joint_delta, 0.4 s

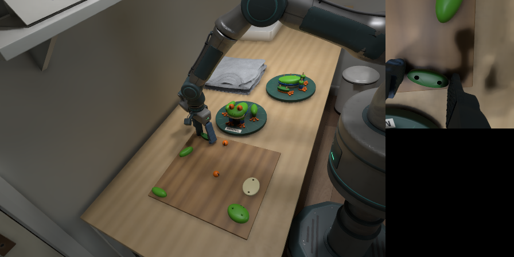R joints 1 59 84 -4 32 120, 676 -21 20, 7 -4 -100, 88 -47 8, 67. Torso joints 268. Base. Camera 302 673 748, 38 -65 -66, -92 -35 -18

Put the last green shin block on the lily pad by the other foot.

R500499500500501500488 B500500500
